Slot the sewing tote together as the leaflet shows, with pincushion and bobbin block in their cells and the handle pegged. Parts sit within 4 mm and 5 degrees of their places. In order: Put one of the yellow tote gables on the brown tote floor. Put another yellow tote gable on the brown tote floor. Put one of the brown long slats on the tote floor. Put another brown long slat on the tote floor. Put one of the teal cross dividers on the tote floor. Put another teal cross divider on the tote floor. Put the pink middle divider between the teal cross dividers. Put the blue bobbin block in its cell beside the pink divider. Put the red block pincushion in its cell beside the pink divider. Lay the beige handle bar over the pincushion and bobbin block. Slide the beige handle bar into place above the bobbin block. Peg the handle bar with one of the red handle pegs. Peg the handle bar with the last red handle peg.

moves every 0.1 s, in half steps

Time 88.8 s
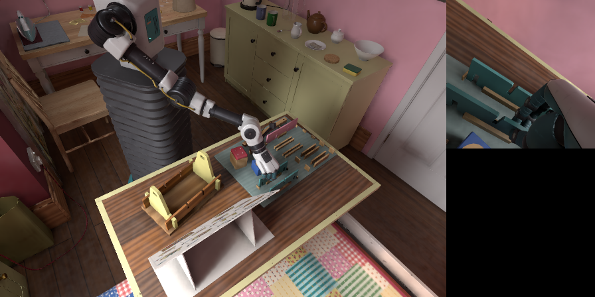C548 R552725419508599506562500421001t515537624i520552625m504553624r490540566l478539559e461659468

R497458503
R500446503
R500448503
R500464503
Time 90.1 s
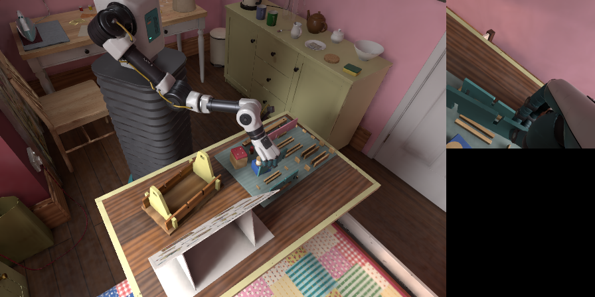C548 R549703418508599507567500426001t515537624i520553625m504553624r490540566l478539560e457664470

R427442472501460501500
R426454474503458500500
R426460474503456500500
R427460472503456500500
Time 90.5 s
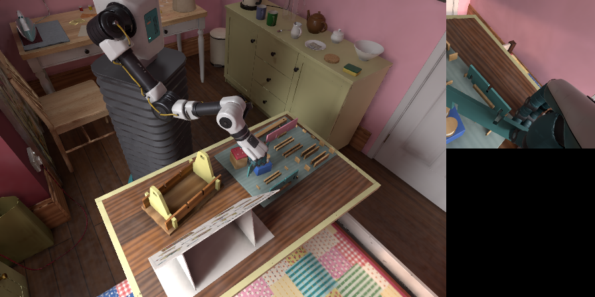C548 R533693412506599510587500450001t515537624i520553625m504553624r490540566l478539560e447670461

R429460474501456501500
R429460474503458503500
R427462475504458502500
R426462474503458500500
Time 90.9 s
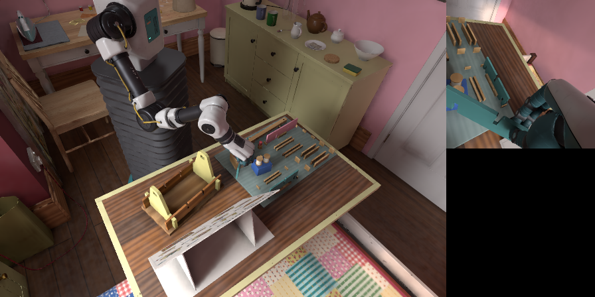C548 R518686407501599513597501477001t515537624i520553625m504553624r490540566l478539559e435671447

R426460474503458500500
R426460474503458500500
R429460474504458502500
R429460474504458502500
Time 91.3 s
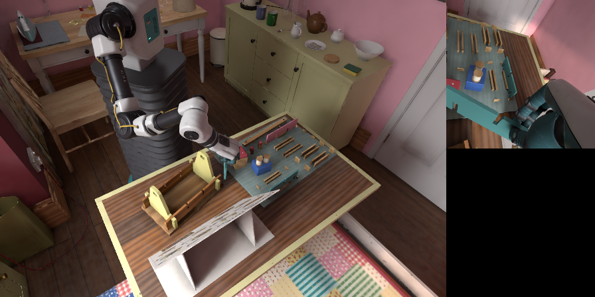C548 R504679402497599513600502506001t515537624i520553625m504553624r490540566l478539560e421666430

R429460474504458502500
R427460472503458500500
R427460472504458499500
R427460472504458499500
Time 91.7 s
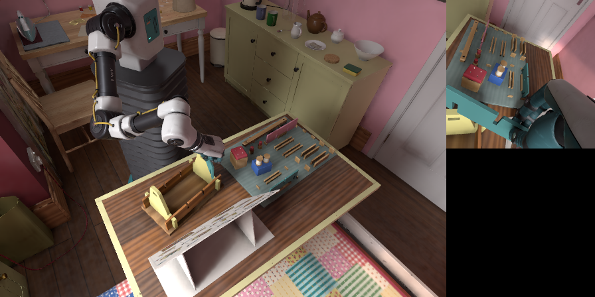C548 R490672396493599514594501535001t515537624i520553625m504553624r490540566l478539560e408655416

R427460472504458502500
R429460474504458502500
R429464474503460500500
R429480474503460500500
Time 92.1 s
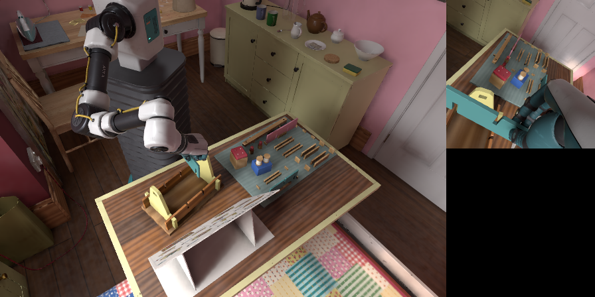C548 R475665391490599512580501560001t515537624i520553625m504553624r490540566l478539559e400644408

R430504475503460500500
R441540481503466500500
R462580489501478501500
R483608497
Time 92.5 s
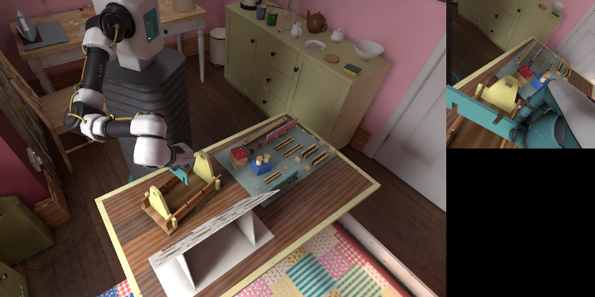C548 R465676387487598512567500575001t515537624i520553625m504553624r490540566l478539559e396642407

R496618501
R500610503
R500600503
R500584503
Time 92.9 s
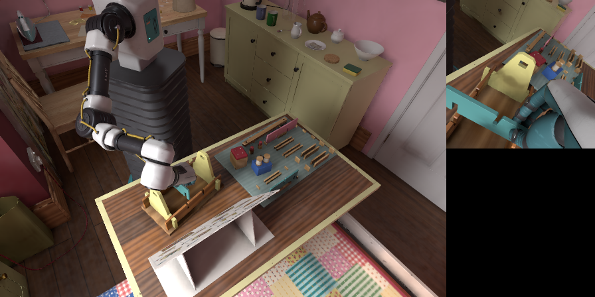C548 R465698387487598512567500575001t515537624i520553625m504553624r490540566l478539560e399652413

R498566504
R500540503
R500516503
hold
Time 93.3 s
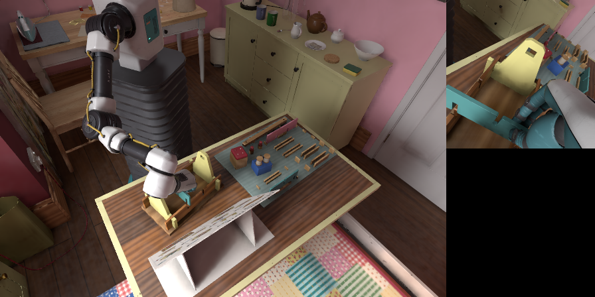C548 R465706387487598512567500575001t515537624i520553625m504553624r490540566l478539559e401656416

hold
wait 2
R496508501501498499500
R494520503
R496528504501500499500
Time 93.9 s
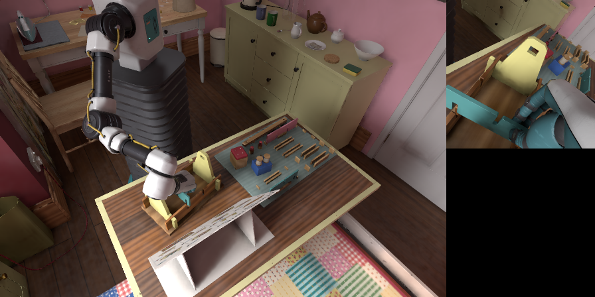C548 R465708387487598512566499575001t515537624i520553625m504553624r490540566l478539560e402657417

R499528501
R499526501
R500520503
R500510503
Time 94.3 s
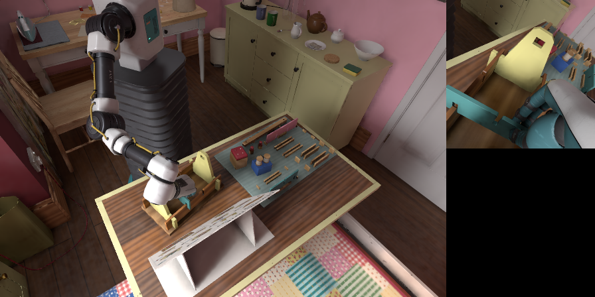C548 R465714387487598513566499575001t515537624i520553625m504553624r490540566l478539560e404659418

R500502503
hold
hold
hold
R500498503
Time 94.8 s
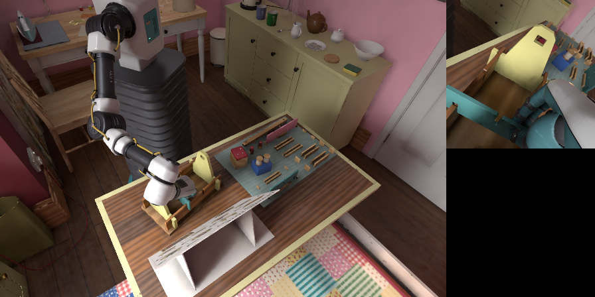C548 R465715387488598512566499575001t515537624i520553625m504553624r490540566l478539559e404659419

R500500503499500499500
R500502503
R498506504
R498508504
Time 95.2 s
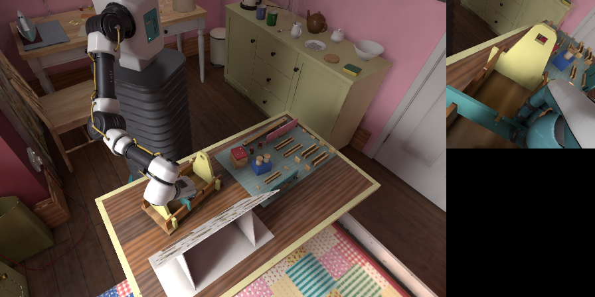C548 R465716387488599512566499575001t515537624i520553625m504553624r490540566l478539560e404659419

R500508503
R499508501
R499508501
R499508501
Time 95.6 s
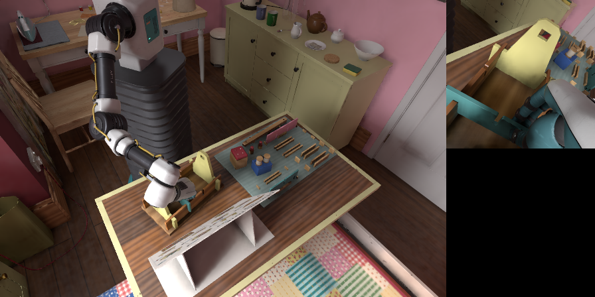C548 R465718387488599512566499575001t515537624i520553625m504553624r490540566l478539560e405660420

R500506503
R500506503
R500508503
R500508503
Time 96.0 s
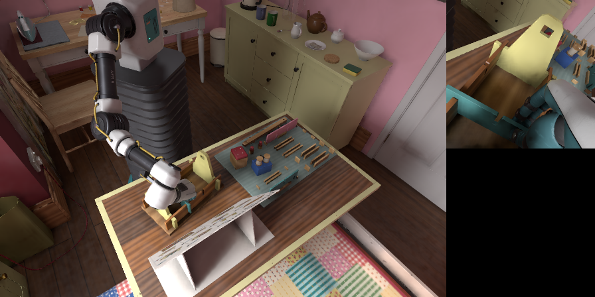C548 R465721387488599512566499575001t515537624i520553625m504553624r490540566l478539560e406660420

R500508503
R500506503
R500506503
hold
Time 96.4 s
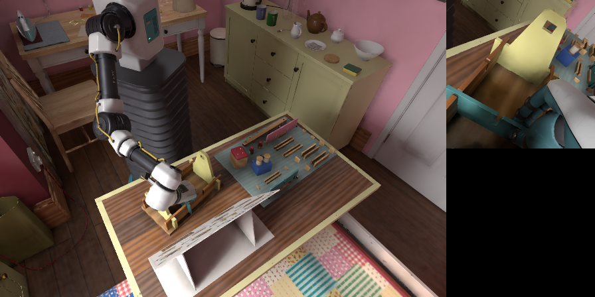C548 R465723387488599512566499575001t515537624i520553625m504553624r490540566l478539560e407661421

R497500503
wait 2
Rt499502500i500500499m500501501
R499496501t500499500i500499500m500499500
Rt500498500i500502500m500502500
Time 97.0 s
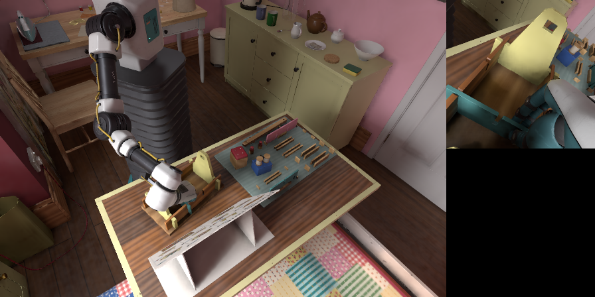C548 R465723387488599512566499575004t515536625i520554625m504554625r490540566l478539559e407661421

R500490503t500497499i499503500m499504499
R498468504t500491499i499514500m500511500
R498440504i502512500m501510501
R499414501t500495500i503508500m502507501
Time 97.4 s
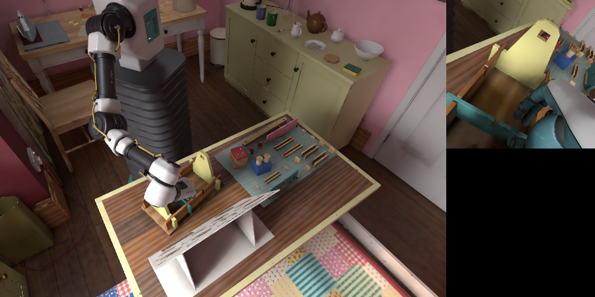C548 R465716387488599512566499575023t515527624i521566625m504564625r490540566l478539560e404660419

R500400503i503502500m502503501
R498394504
R500394503i501500500m501501500
R500400503
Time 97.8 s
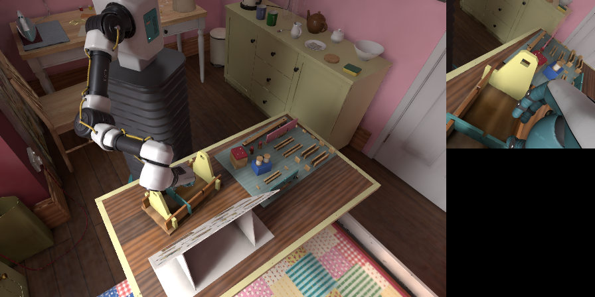C548 R465695387488599511566499575025t515527624i523567625m506566625r490540566l478539560e397652414

R500416503
R500446503
hold
hold
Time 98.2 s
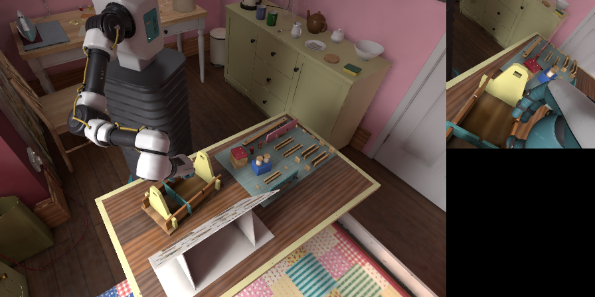C548 R465687387488599512566499575025t515527624i523567625m506567625r490540566l478539559e395647410

R499498501
hold
B502503498
B507511494
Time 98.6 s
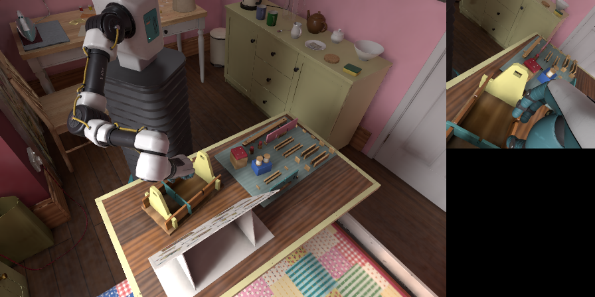C548 R464687387488599512567499575025t515527624i523567625m506567625r490540566l478539559e396647411

B514523488
B522534482
B528543478
B532549475
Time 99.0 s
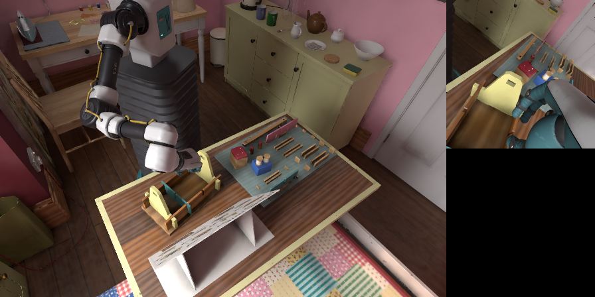C548 R472686395489599513570499571025t515527624i523567625m506567625r490540566l478539559e403647420

B534553473
B534552472
B531547474
B527542478
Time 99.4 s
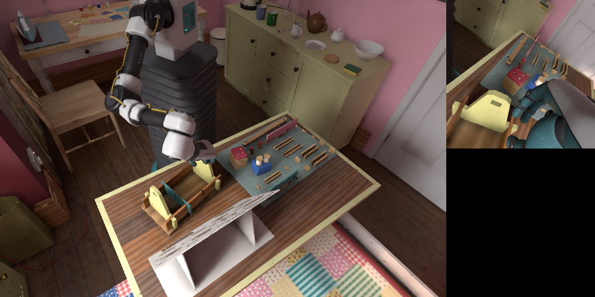C548 R483687405490599513576499565025t515527624i523567625m506567625r490540566l478539559e416647436

B520532483
B514521489
B506509495
hold
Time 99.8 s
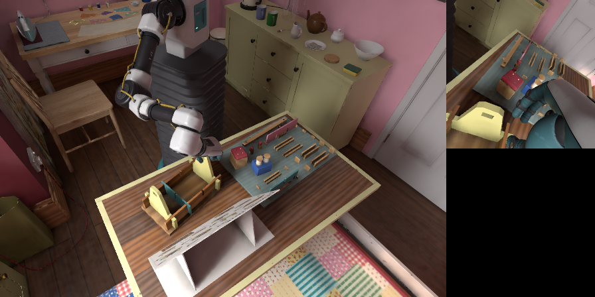C548 R488687408490599514578499563025t515527624i523567625m506567625r490540566l478539560e422647442

hold
hold
hold
hold
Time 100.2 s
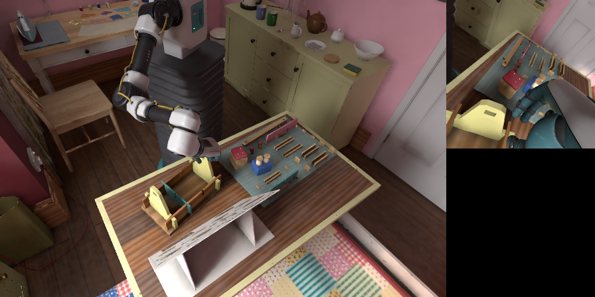C548 R487687408490599514578499563025t515527624i523567625m506567625r490540566l478539560e422647442

hold
hold
hold
hold
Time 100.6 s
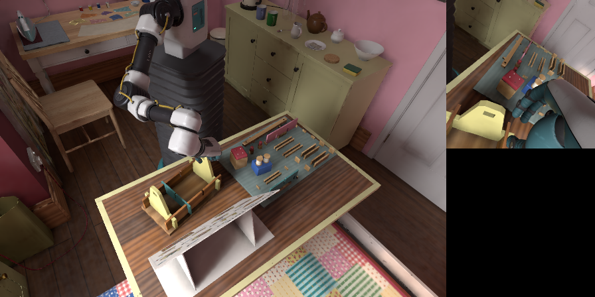C548 R487687408490599514578499563025t515527624i523567625m506567625r490540566l478539560e422647442

hold
R521502505499512501500
R544510508497524500500
R565518510494532500500
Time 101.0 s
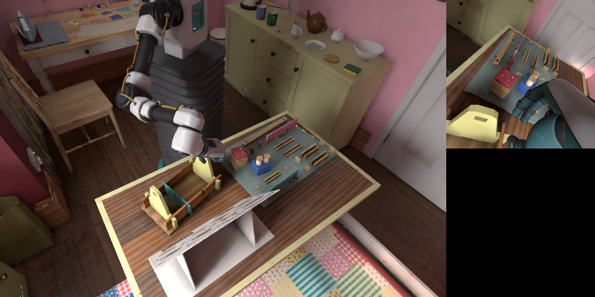C548 R492688409491599514584500555025t515527624i523567625m506567625r490540566l478539559e424649443

R572522512494538500500
R577522512494542500500
R577522512494542500500
R577520512494542500500
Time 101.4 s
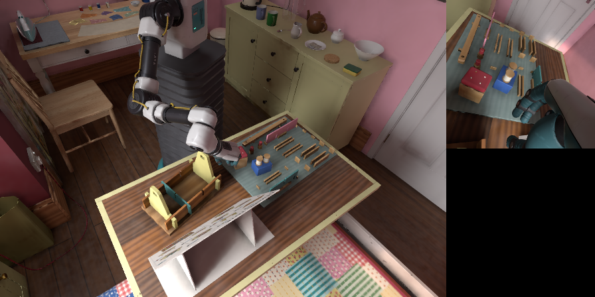C548 R507693410494599512596502529025t515527624i523567625m506567625r490540566l478539560e430657448

R576520511494542500500
R576522511493542501500
R577522512493542501500
R579522514493542501500
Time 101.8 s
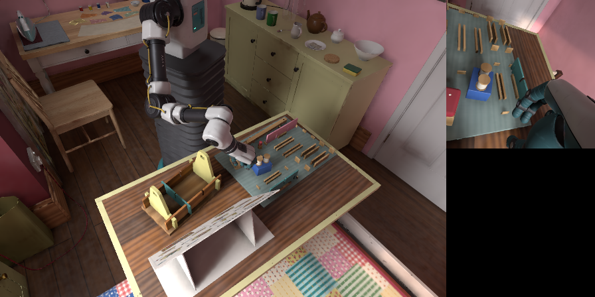C548 R523698412497599510600503501025t515527624i523567625m506567625r490540566l478539560e442667457

R577522512494540500500
R579522511494542500500
R576522511493542501500
R577522512493542501500
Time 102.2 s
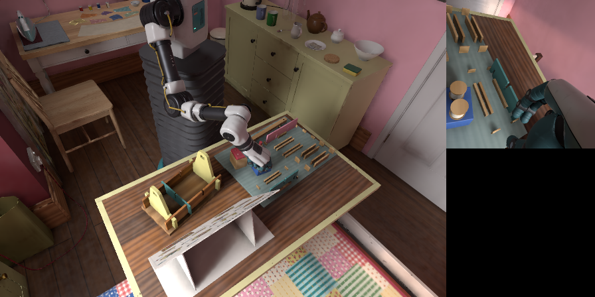C548 R537703413499600508597503476025t515527624i523567625m506567625r490540566l478539560e458672468

R577522512493542501500
R576522511493542501500
R576524511493542501500
R576522511493542501500
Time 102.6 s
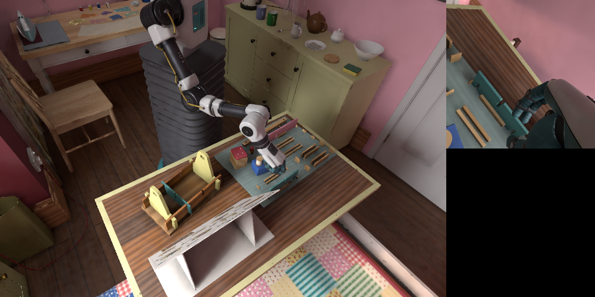C548 R554709415500600505584502446025t515527624i523567625m506567625r490540566l478539560e474672478

R576522514493540501500
R572520512493538501500
R565518510493534501500
R552512509494528500500
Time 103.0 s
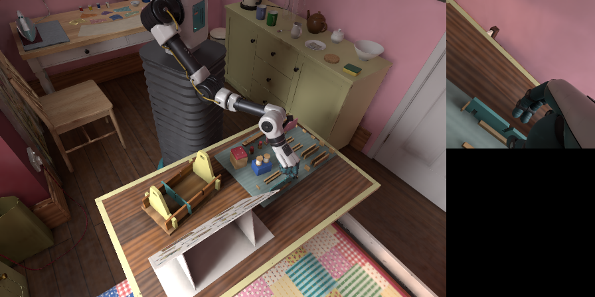C548 R568713416500600501568501427025t515527624i523567625m506567625r490540566l478539560e488666484

R538510508496522501500
R521504505
hold
hold
hold
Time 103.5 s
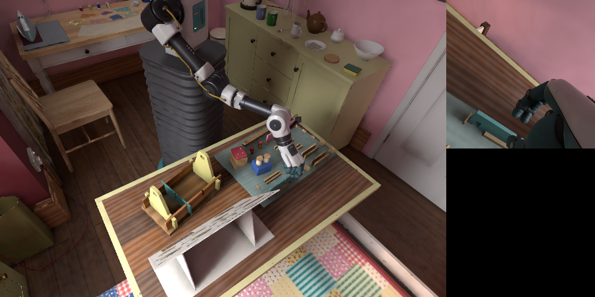C548 R572714417500600500562500422025t515527624i523567625m506567625r490540566l478539560e494661485

R499514501500502500500
R499532499
R499542499
R500538500499500499500
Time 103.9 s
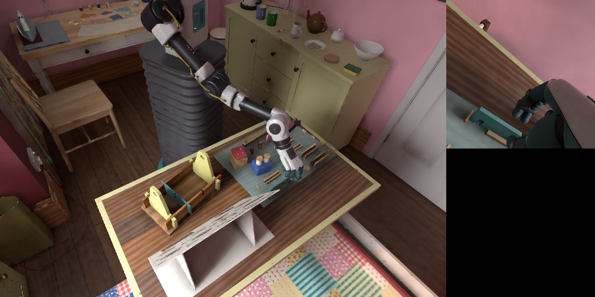C548 R572720416499600500562500421025t515527624i523567625m506567625r490540566l478539560e494660484

R498532504
R498524504
hold
hold
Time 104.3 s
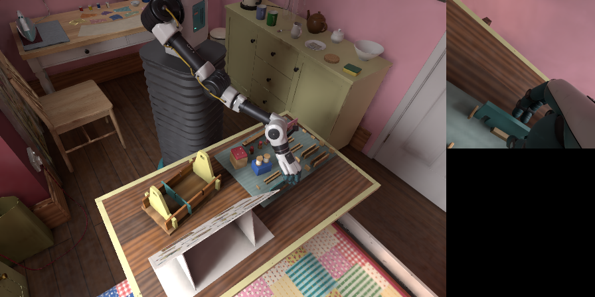C548 R572726417500600500562500421025t515527624i523567625m506567625r490540566l478539560e495659483

R499496501
hold
hold
Rt501514500i498492500m498491501
hold
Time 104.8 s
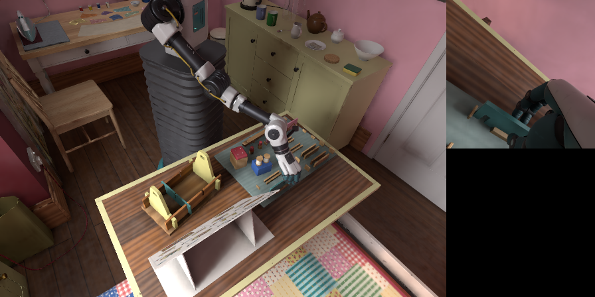C548 R572726416500600500562500421014t515534625i522563626m505562626r490540566l478539560e495659483

Ri498492500m499490500
Ri499491499
Rt500503499m500495498
Rt500506498i500492497m499493497
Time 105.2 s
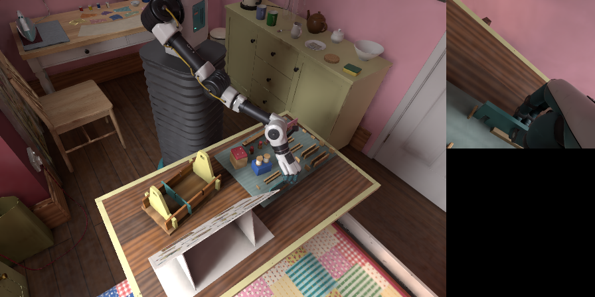C548 R572726416500600500562500421003t516538625i521555626m504556626r490540566l478539560e495659483

Rt500509497i500490496m499493497
Rt501513496i499489495m500492497
Rt501517494i499487494m501493496
Rt501520492m502494496
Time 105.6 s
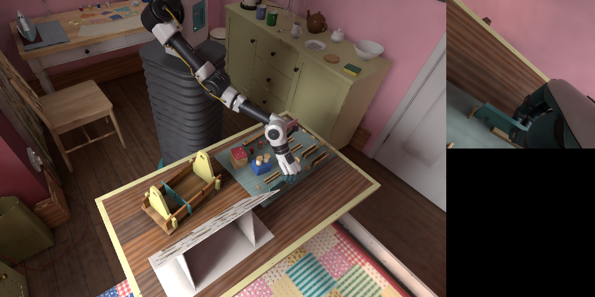C548 R572726416500600500562500421001t515537625i522553624m503553625r490540566l478539560e495659483

hold
hold
Rt498507498i497498499m499501501
Rt498510497i497497499m499502501
